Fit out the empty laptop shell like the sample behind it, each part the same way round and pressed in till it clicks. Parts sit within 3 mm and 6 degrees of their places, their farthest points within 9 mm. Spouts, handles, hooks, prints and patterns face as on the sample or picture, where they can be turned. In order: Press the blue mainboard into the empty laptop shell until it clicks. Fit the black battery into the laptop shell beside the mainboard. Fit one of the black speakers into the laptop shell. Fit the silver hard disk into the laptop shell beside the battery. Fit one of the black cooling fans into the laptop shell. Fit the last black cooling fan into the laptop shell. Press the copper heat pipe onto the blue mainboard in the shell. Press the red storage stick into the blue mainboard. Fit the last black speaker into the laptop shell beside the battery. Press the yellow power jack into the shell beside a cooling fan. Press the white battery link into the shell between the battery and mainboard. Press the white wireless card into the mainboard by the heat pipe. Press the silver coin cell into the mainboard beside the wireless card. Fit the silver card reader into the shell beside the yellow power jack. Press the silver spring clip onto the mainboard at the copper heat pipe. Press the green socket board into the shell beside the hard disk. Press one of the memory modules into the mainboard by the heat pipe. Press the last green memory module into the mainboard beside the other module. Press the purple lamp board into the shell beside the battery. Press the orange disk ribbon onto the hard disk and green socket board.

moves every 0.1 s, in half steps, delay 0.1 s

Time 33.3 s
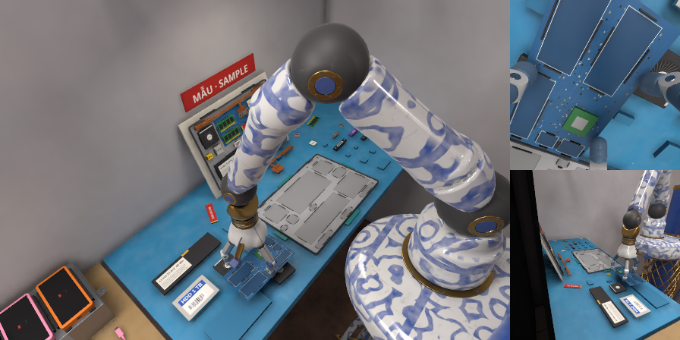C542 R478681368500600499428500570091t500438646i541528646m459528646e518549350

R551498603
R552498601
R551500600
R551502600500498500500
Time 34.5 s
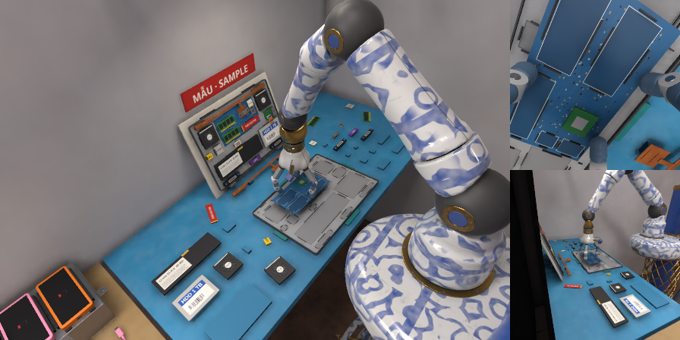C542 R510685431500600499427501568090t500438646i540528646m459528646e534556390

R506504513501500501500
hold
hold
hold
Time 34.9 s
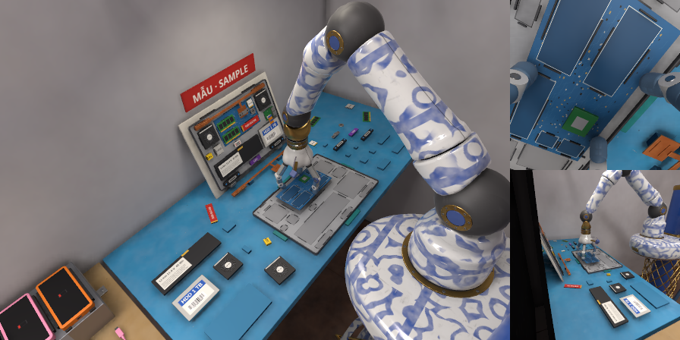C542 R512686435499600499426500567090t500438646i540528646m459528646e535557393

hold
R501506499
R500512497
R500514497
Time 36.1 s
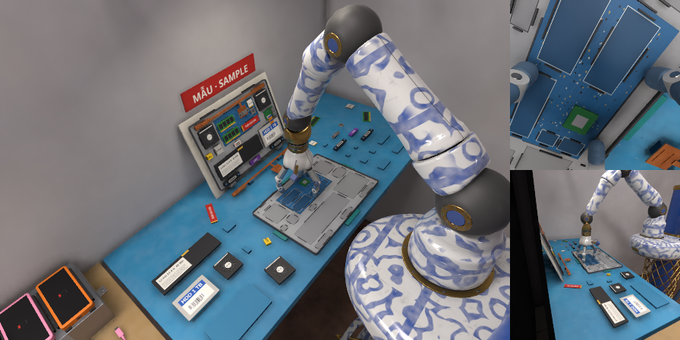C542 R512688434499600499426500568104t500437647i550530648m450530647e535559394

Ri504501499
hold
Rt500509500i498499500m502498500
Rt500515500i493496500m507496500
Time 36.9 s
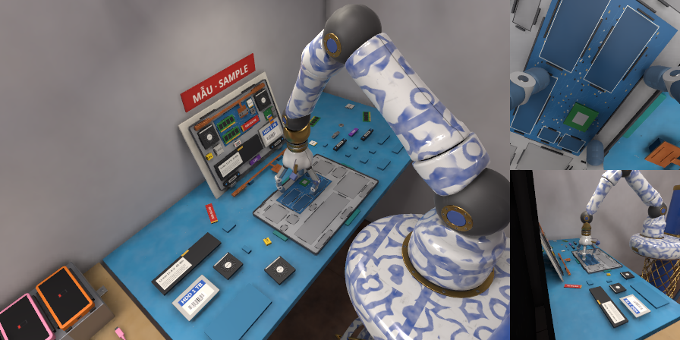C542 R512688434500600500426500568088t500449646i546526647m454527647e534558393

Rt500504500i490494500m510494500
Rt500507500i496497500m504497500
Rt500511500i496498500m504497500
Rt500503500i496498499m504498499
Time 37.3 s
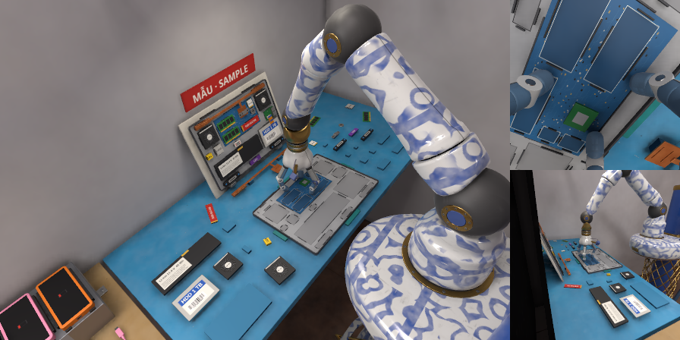C542 R512688434500600500426500568071t500454646i536521647m463521647e534558393

Rt500501500i498499500m502499500
Rt500501500
Rt500506499i495497499m505497499
Rt500502500i500500501m501500500
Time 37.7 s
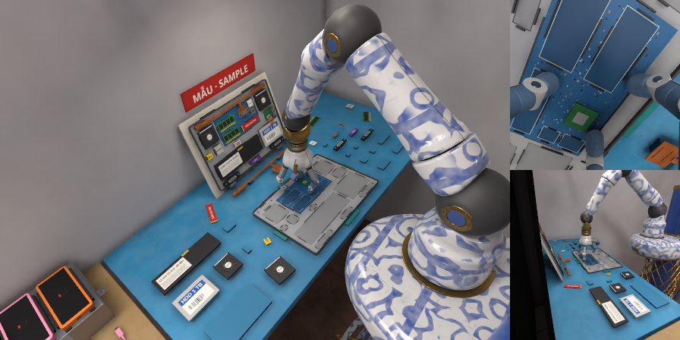C542 R512688434500600500426500568065t500458646i534520646m466520646e534558393

Rt500502500i498499500m503499500
Ri502501501m498501501
hold
Ri502501500m498501500
R500500503
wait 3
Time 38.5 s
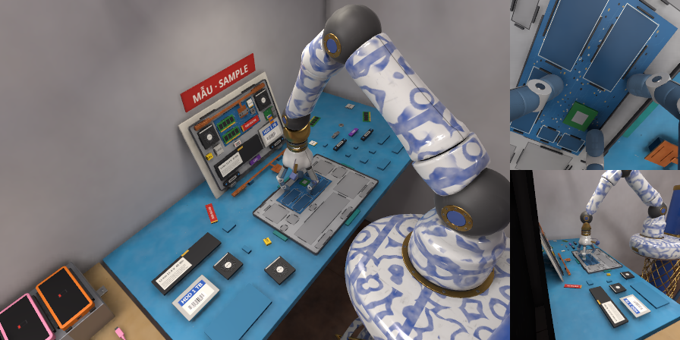C542 R512688434500600500426500568063t500461646i534520647m466520646e534559393

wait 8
R501502501
R501506501
R499510501
R497514500
R500518500
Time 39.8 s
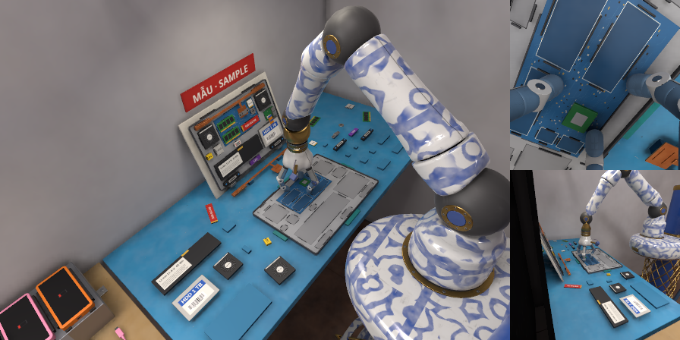C542 R512689435500600500426500568062t500461646i534519646m466519646e534559394

R501524499
R501530499t500499501m500501501
Rt500499501i500501501
Rt500502501i497499501m503499501
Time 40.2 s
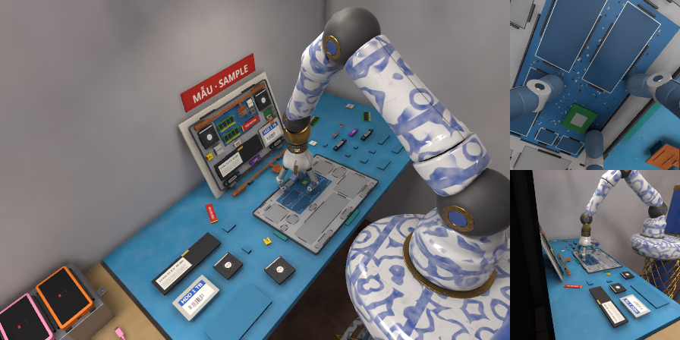C542 R512689435500600500426500568062t500461646i534519645m466519646e534560394

R501518499t500506499i492496499m508496499
R501510499t500507499i490495498m510495498e493504498
R500500500t500505499i493496499m507496499e496498496
R499490499t500498501i502501501m498501501e500494494
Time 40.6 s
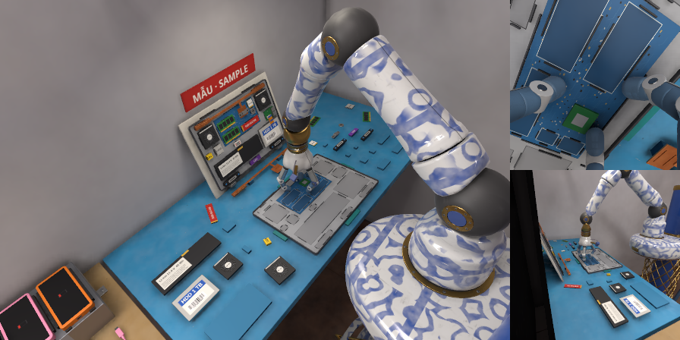C542 R512689435500600499426501567051t500464645i528516644m471517645e533560394

R500488500t500492501i509505502m491505502e503492494
Rt500492501i509505502e501496499
hold
hold
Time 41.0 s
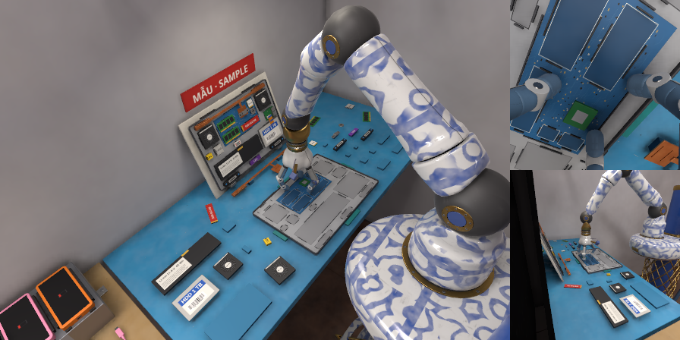C542 R512688435500600499426501567066t500458646i535520646m465520646e533559393

R500494500
R499486499t500497500i503502500m497502500
R490480492t500496500i504502500m496502500
R481478485m496502500
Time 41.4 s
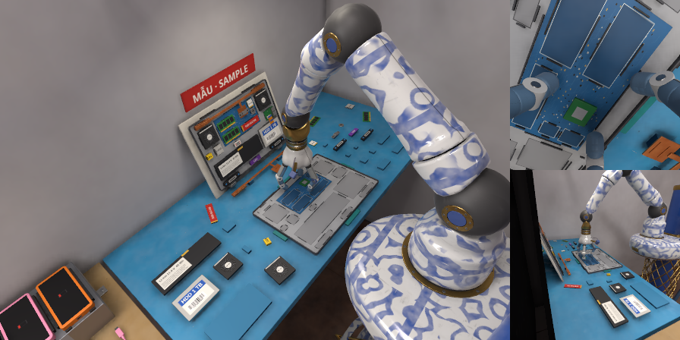C542 R511686434500600500426500568071t500456646i538522647m463521646e534558392

R464480473
R447486462i501501500
R430492450
R418492442
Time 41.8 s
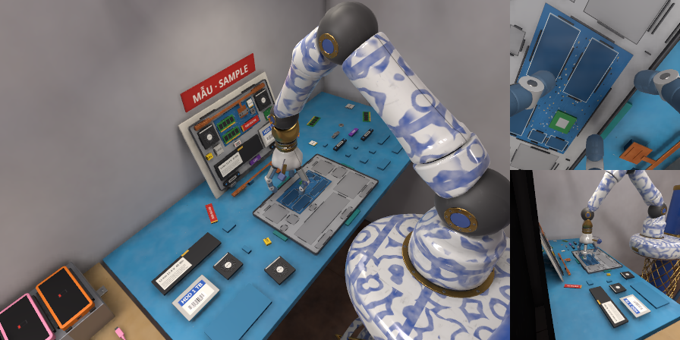C542 R502682428500600500426500568076t500454646i540523647m460523646e531555387

R414492438
R412494437
R412496437
R414496438
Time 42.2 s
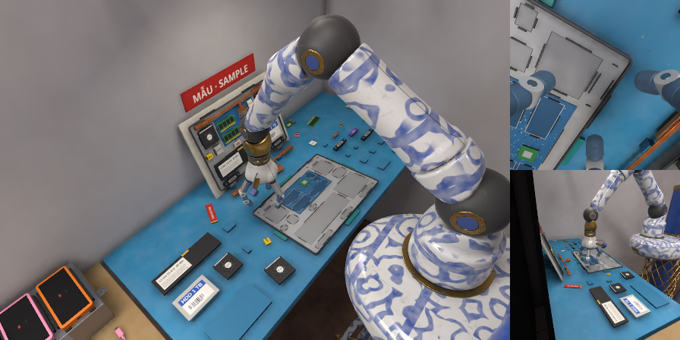C542 R483681414501600500426501568076t500454646i540523647m460523646e522556377

R414498438
R414500438
R414502438500498503500
R415502437
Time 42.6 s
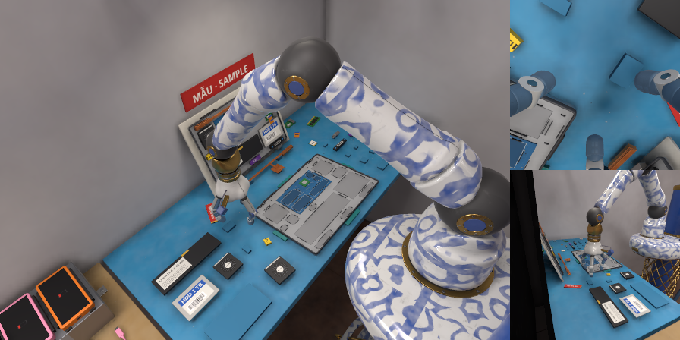C542 R464681401501600500426501567076t500454646i540523647m460523646e513560368

R414504438
R414506438500500500500
R414508438
R415508440
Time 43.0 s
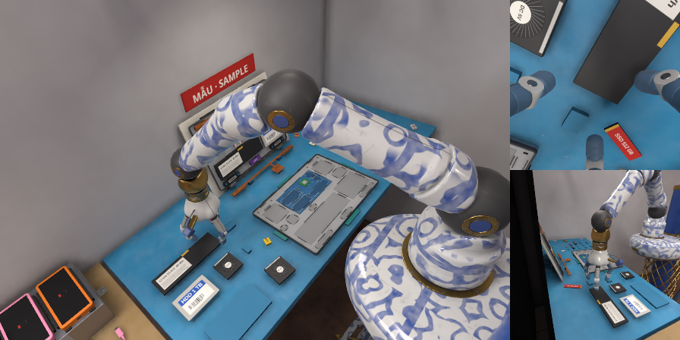C542 R445682387501600500426501567076t500454646i540523647m460523646e505568361

R429504449
R444502459
R462500470
R475500482
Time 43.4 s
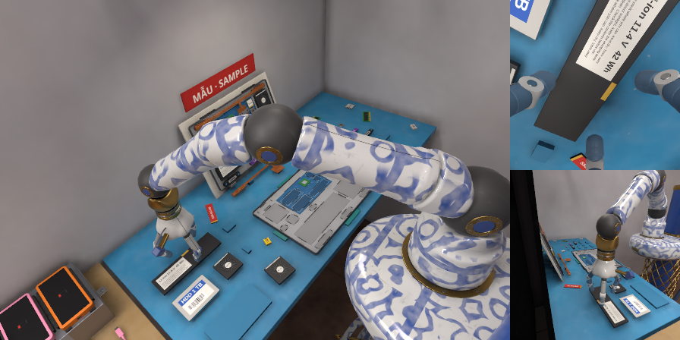C542 R431683376501600500426501567076t500454646i540523647m460523646e498579355

R488498492
hold
hold
hold
R501508501
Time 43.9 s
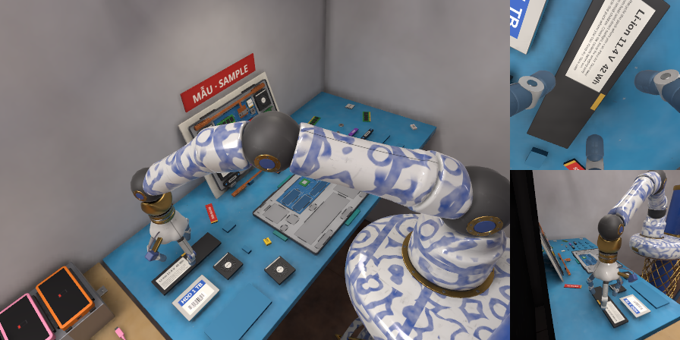C542 R429683375501600500426501567076t500454646i540523647m460523646e497581354

R501516501
R501520501
R500520500
R500516500
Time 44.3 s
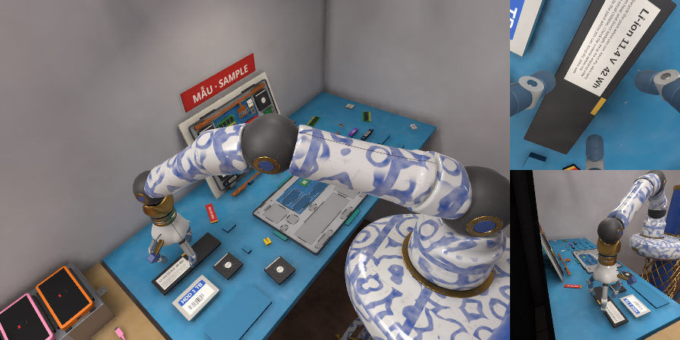C542 R429685375501600500426501567076t500454646i540523647m460523646e496583354

R500512500
R500508500
R500504500
hold
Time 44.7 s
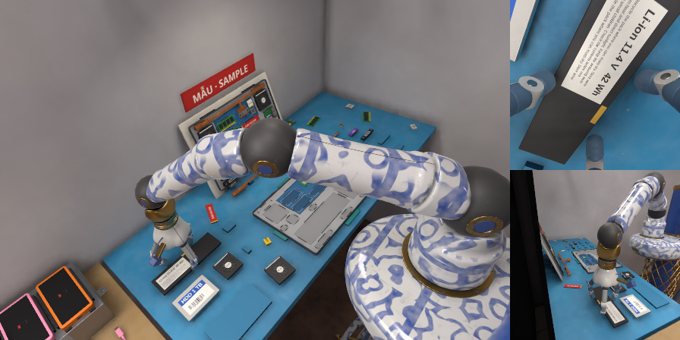C542 R429688375501600500426501567076t500454646i540523647m460523646e496585354

Rt500503500i498499500m502499500
Rt500508500i493496500m507496500
Rt500512500i490494500m510494500
R500502500t500512500i490494500m510494500
Rt500512500i500499500m510494500
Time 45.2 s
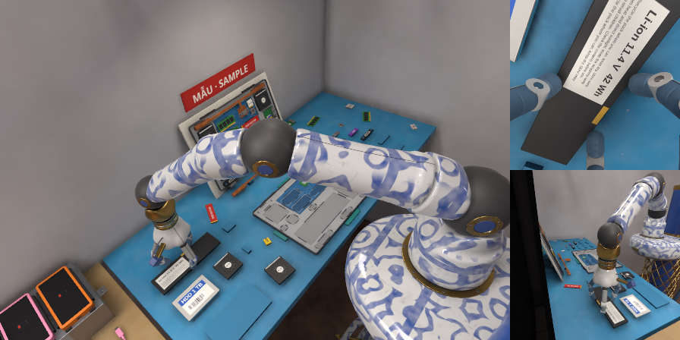C542 R429688375500600500426501567063t500461647i534520647m466521647e496585354

Rt500500499i502500500m510493500
Rt500502499i497497499m502497499
Rt500506498i491493498m506493497
Rt500511497i486491496m510491495
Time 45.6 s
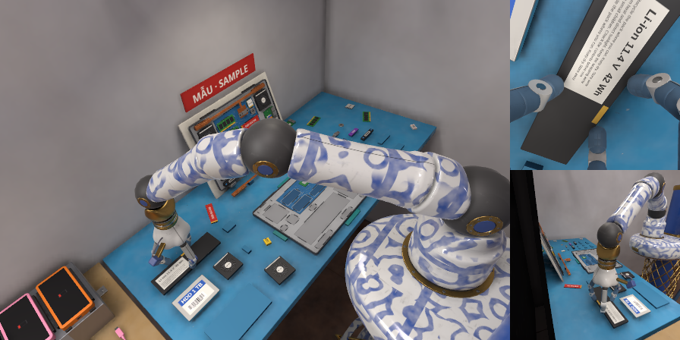C542 R429688375501600500426501567060t500461646i533520647m470521647e496585354

Rt500513497i486490495m512490495
hold
Ri491490497
Rm507490497
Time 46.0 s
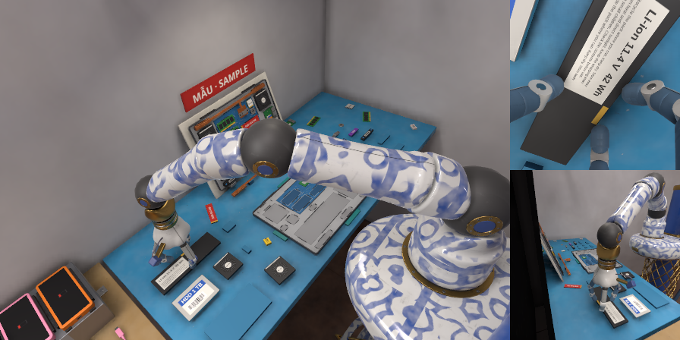C542 R429688375501600500426501567053t500461646i525520645m475521645e496585354

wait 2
R503498500
R503490500
R500480500
R501472501
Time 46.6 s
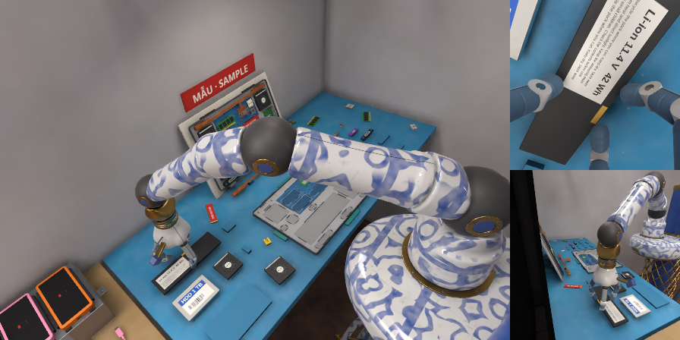C542 R429687375500600500426501567052t500461647i524520646m476520645e496584354

R511472503
R525474507e513464494
R543480515
R560488518
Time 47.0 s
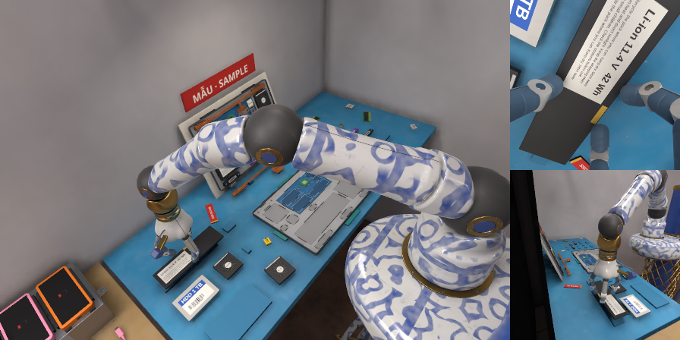C542 R433682376500600500426500567052t500461647i524520646m476520645e498578353

R578490526
R593490531
R599490531
R600492533
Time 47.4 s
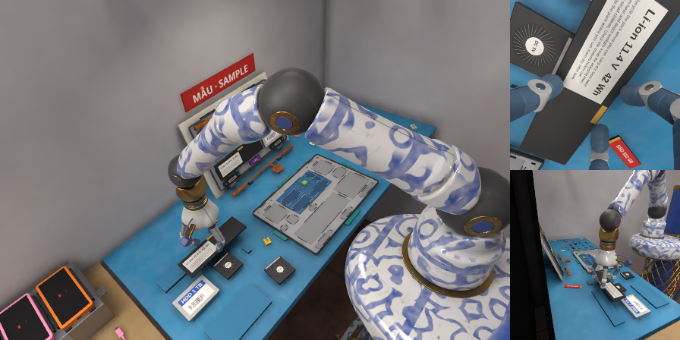C542 R450680382500600500426500567052t500461647i524520646m476520645e505565356

R599494531
R599496531
R599496531
R599498534
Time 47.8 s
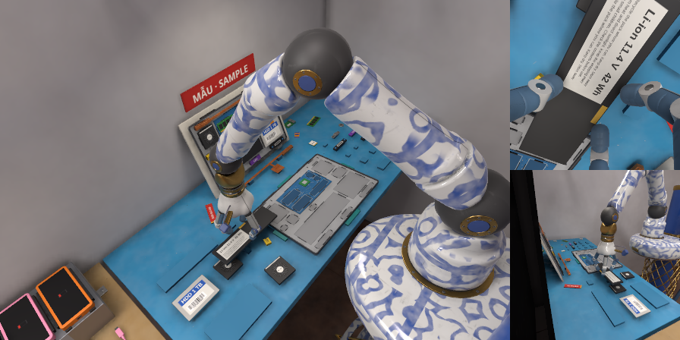C542 R472679389500600500426500567052t500461647i524520646m476520645e515554360

R599500534
R599502531
R599504531
R599506531
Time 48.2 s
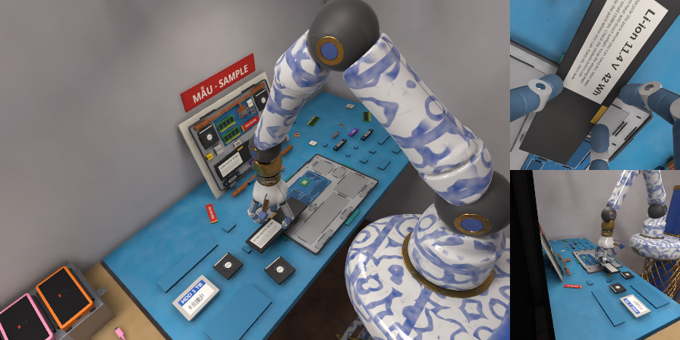C542 R494679396500600500426500567052t500461647i524520646m476520645e525548367

R600508533
R596510531
R582514528
R566516521
